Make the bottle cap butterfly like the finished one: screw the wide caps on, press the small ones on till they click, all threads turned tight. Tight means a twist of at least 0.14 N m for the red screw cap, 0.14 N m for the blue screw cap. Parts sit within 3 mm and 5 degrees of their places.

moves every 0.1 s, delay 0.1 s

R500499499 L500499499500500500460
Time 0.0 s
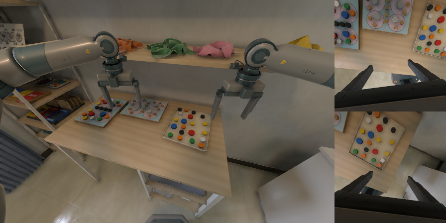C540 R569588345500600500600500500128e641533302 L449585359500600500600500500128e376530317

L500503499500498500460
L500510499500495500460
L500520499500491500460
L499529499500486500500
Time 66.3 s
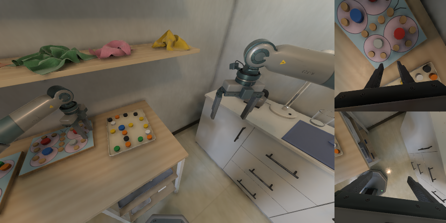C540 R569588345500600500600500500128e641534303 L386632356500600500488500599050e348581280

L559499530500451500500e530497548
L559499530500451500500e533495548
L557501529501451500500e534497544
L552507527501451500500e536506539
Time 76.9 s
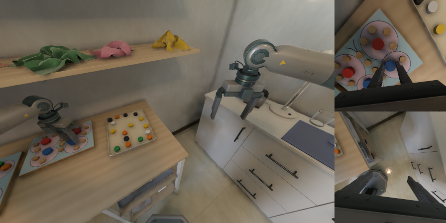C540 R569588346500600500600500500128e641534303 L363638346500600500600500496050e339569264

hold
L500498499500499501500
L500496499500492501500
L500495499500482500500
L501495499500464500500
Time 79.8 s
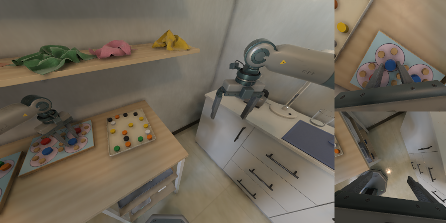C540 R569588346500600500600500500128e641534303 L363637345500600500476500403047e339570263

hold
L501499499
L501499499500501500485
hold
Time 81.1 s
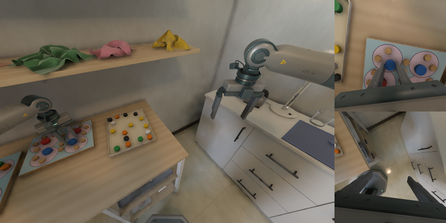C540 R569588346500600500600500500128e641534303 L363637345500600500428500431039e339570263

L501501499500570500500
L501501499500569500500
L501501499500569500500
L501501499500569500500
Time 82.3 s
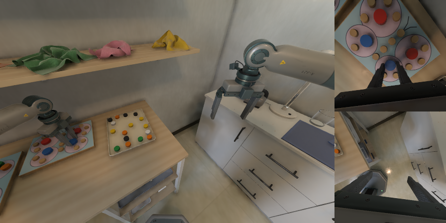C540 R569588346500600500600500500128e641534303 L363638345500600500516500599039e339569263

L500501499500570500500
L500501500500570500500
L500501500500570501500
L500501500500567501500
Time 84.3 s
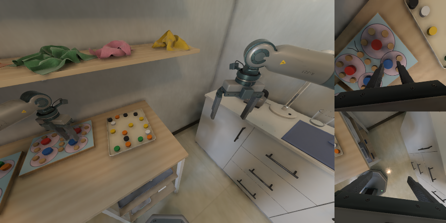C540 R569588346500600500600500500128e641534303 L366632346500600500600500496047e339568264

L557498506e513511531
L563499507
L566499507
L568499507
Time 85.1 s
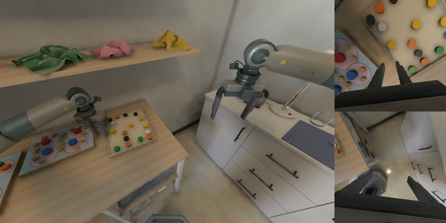C540 R569588345500600500600500500128e641534303 L409632351500600500600500496040e351577287

L562505506e533506541
L555510505e531504536
L543512504e525504527
L532511503
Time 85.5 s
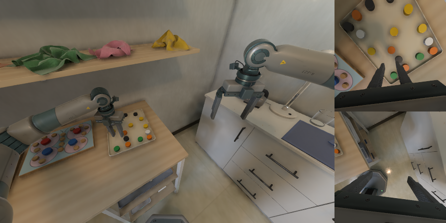C540 R569588345500600500600500500128e641534303 L429634354499600500600501496040e362580302

L520508502
L511504500
hold
L501500499
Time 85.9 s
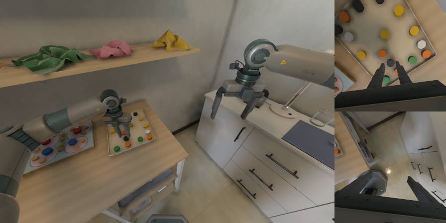C540 R569588345500600500600500500128e641534302 L436637355500600500600500496040e367583307

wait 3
L499499499
hold
hold
L499500499
hold
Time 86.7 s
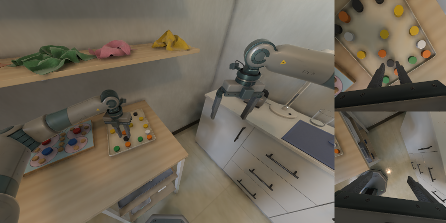C540 R569588345500600500600500500128e641534302 L436637355500600500600500496040e367583307

hold
L500499499
L500500499
L500505499
L501512499
L501515499
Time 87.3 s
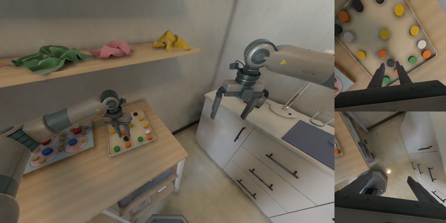C540 R569588345500600500600500500128e641534302 L436638355500600500600500496040e367583307

L501513499
L500508499
hold
hold
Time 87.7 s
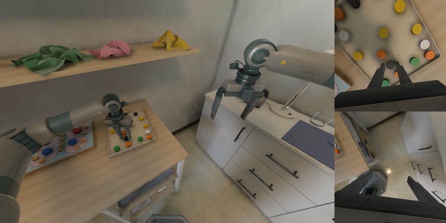C540 R569588345500600500600500500128e641534302 L436642355500600500600500496040e368585306

hold
L500499499500500500460
hold
hold
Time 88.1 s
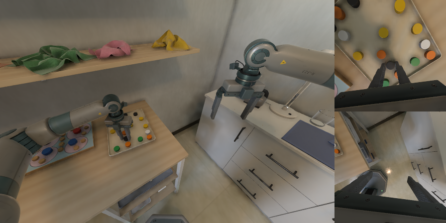C540 R569588345500600500600500500128e641534302 L436643354500600500600500496031e367585306

hold
L500494500
L500484500
L495476500500498500500
L487473500500495500500
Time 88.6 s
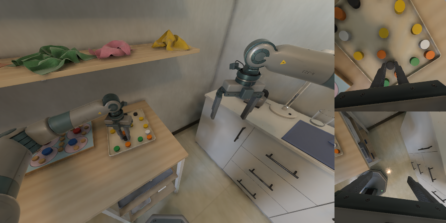C540 R569588345500600500600500500128e641534302 L436641355500600500600500496031e367585306

L473476500500492500500
L459482501500489500500
L447488502500487500500
L439494502500486500500
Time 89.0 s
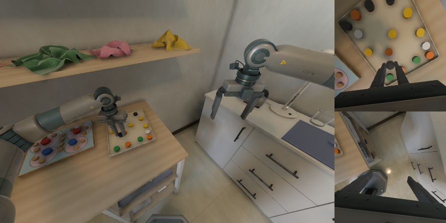C540 R569588345500600500600500500128e641534302 L429633355500600500600500504031e363580303

L434498502500485500500
L432499502500485501500
L432500503500485501500
L432499503500486501500
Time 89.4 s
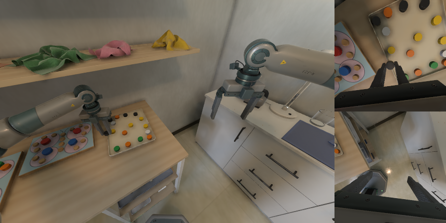C540 R569588345500600500600500500128e641534302 L407632356500600500598500521031e353576291

L432499503501486500500
L431499503501486500500
L431499503501485501500
L432499503500485501500
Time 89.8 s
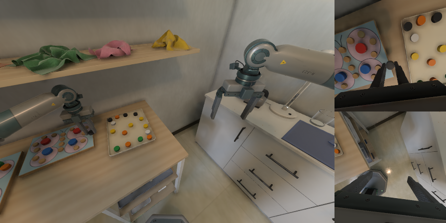C540 R569588345500600500600500500128e641534303 L383632357501600500593500538031e346572281

L432498503500486501500
L433499503500486501500
L435499502501486501500
L440499502501485501500
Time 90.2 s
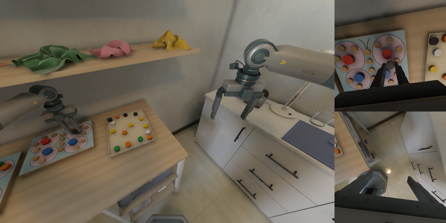C540 R569588345500600500600500500128e641534303 L359632358501600499585500553031e343569275

L450499502501487501500
L462501501500489501500
L475503501500493501500
L486503500500496501500
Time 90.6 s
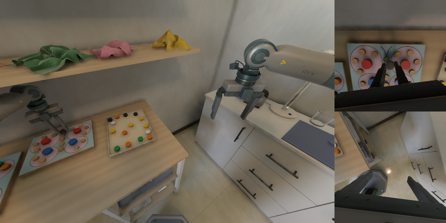C540 R569588345500600500600500500128e642534303 L341632359501600500575500566031e343568274

L494501500500498501500
hold
L500499499
hold
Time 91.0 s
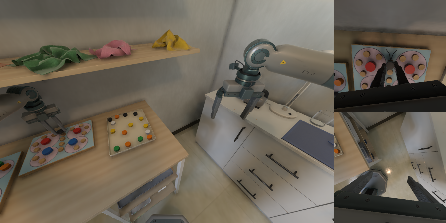C540 R569588345500600500600500500128e642534303 L337633359500600500572500569031e343569274

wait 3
L502498499
hold
hold
L501498499
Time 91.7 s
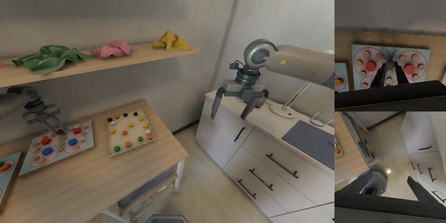C540 R569588345500600500600500500128e642534303 L337633359500600500572501569031e343569274

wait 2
L501504499
L502510499
L502514499
L501514500
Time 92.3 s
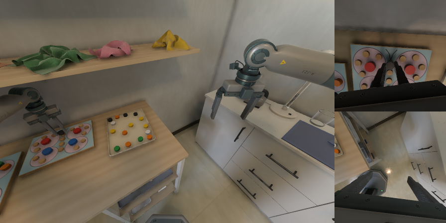C540 R569588345500600500600500500128e642534303 L337636359500600499572501569031e343569274

L501510500
L501506499
L501502499
L501502499500500500510
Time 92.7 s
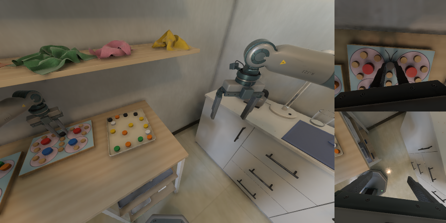C540 R569588345500600500600500500128e641534303 L337639359500600500572500569031e343571274

L501502499500500500505
hold
hold
L501496499
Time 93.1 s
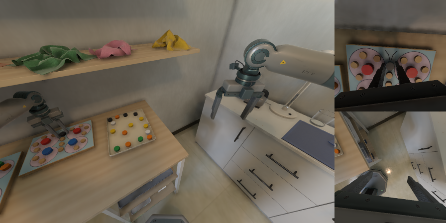C540 R569588345500600500600500500128e642534303 L337640359500600500572500569036e343571274

L501487499
L501479499
L500481499
hold
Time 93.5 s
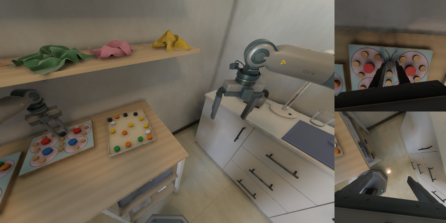C540 R569588345500600500600500500128e642534303 L337637359500600500572500569036e343570274

hold
hold
L501499500500500500478
hold
hold
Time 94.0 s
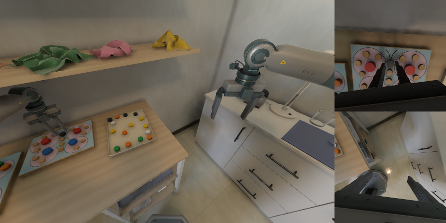C540 R569588345500600500600500500128e642534303 L337635359500600500572500569034e343569274

hold
hold
L501501499
L501505499
L501513499
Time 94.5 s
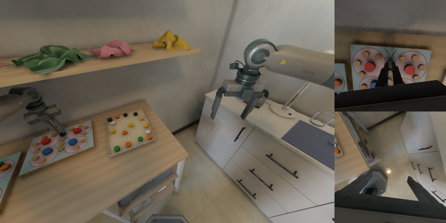C540 R569588345500600500600500500128e642534303 L337635359500600500572500569014e343569274

L500518499
L500515498
hold
hold
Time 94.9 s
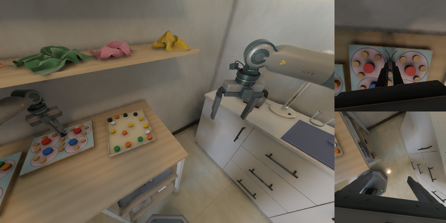C540 R569588346500600500600500500128e641534304 L336637360500600501572500569014e342570275

hold
hold
L500504499
L502494499
L508486503
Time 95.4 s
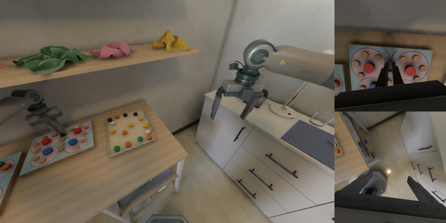C540 R569588346500600500600500500128e641534304 L336637360500600500572500569014e342570275

L517479508500501500500
L529481515501502500500
L540489520500503500526
L549496527500503500500
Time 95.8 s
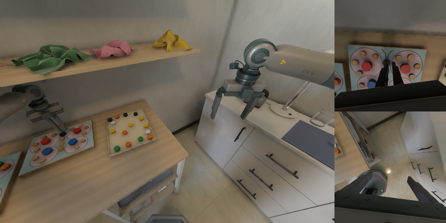C540 R569588345500600500600500500128e642534303 L342632362500600500573500568014e344569277

L554499531500503500500
L557499532
L558499532500502500500
L558498531500503500500
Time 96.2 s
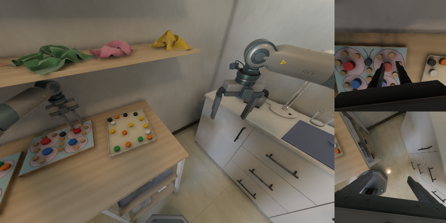C540 R569588345500600500600500500128e641534302 L359632372500600500575500566040e350572288

L557499532500503500500
L557499532501503500500
L558499532501503500500
L558498532501503500500
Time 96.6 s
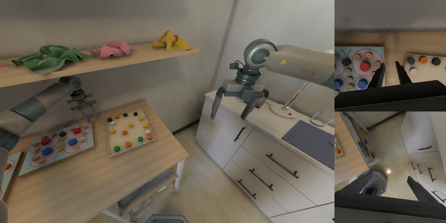C540 R569588345500600500600500500128e641534302 L379632384500600499577500563040e360574302

L558498532500503500500
L557499532
L556500532500503500500
L553505529501503500500
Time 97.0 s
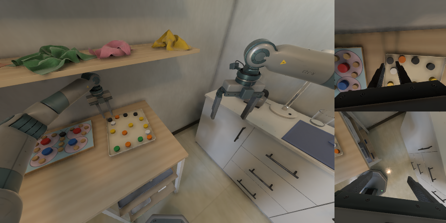C540 R569588345500600500600500500128e641534302 L398632396500600499579501561040e374575315

L548510526501503500500
L537512520501502500500
L527511515
L516508508501501500500
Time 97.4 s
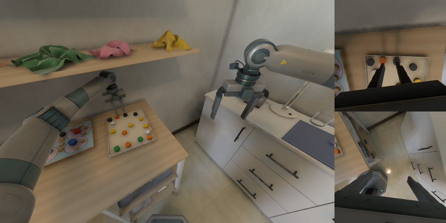C540 R569588345500600500600500500128e641534302 L415635405500600499581501558040e388575325

L509504504
hold
hold
hold
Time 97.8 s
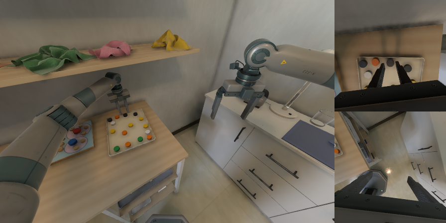C540 R569588345500600500600500500128e641534302 L419637408500600500582500558040e392576327

L500500499
hold
L499500499
L499500498
hold
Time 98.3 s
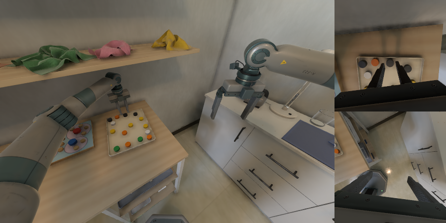C540 R569588345500600500600500500128e641534302 L419637408500600500582500558040e392576327

hold
hold
L499506499500502500500
L499512500500503500500
L499516500500503500500
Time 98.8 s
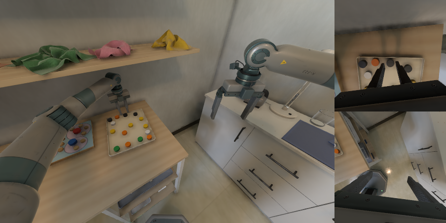C540 R569588345500600500600500500128e641534302 L419637408500600500582500557040e392576327

L500513500
L500508499
hold
hold
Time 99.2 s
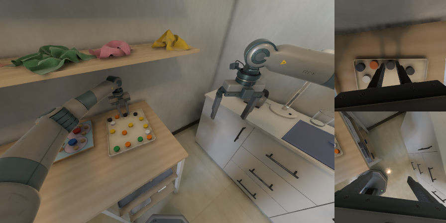C540 R569588345500600500600500500128e641534302 L419643408500600500584500555040e393578327

hold
L500499499500500500460
hold
hold
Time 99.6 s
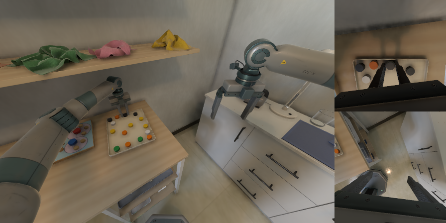C540 R569588345500600500600500500128e641534302 L419643408500600500584500555031e393578327

hold
L500493499
L500484499
L496475496
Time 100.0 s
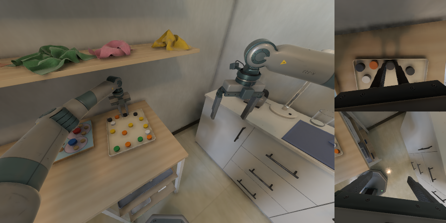C540 R569588345500600500600500500128e641534302 L419642408500600500584500555030e393578327

L489472491
L478476483
L468483475
L459489468
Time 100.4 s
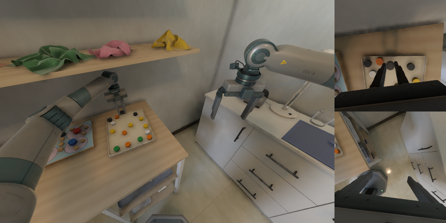C540 R569588345500600500600500500128e641534302 L415634405499600500584500555030e388575325

L452495464
L448498461
L447499460
L446499460
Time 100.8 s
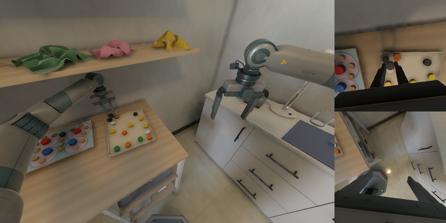C540 R569588345500600500600500500128e641534302 L399632393499600501584500555030e373575314

L447499459
L446499460
L447499460
L447498460
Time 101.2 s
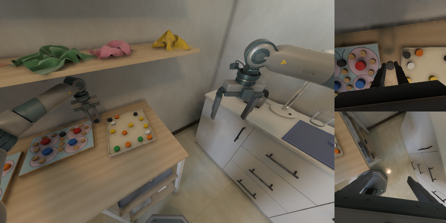C540 R569588345500600500600500500128e641534302 L380632379500600500584500555030e358574299

L447499460
L447499460
L447499460
L450498461
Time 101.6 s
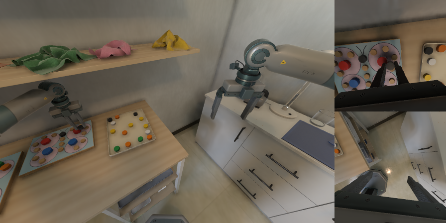C540 R569588345500600500600500500128e642534302 L362632366500600500584500555030e347571284

L454498464
L461500470
L470502477
L480503485
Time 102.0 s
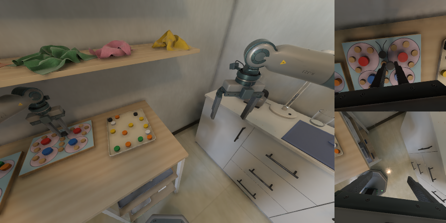C540 R569588345500600500600500500128e642534303 L346632354500600500584500555030e341567270

L489502491
L495501495
hold
hold
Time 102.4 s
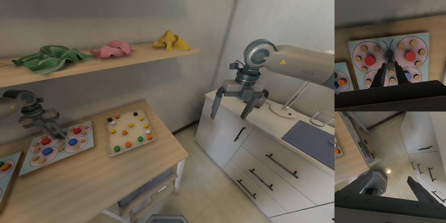C540 R569588346500600500600500500128e642534303 L342633351500600500584500555030e339566266

L501499499
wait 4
L502497500
hold
hold
hold
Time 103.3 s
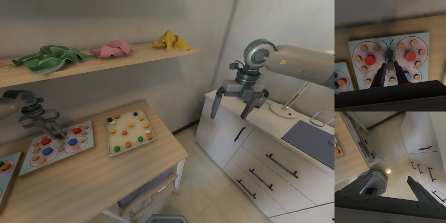C540 R569588345500600500600500500128e642534303 L342633351500600500584500555030e339566266

hold
L501504499
L502510498
L502515498
L502515499
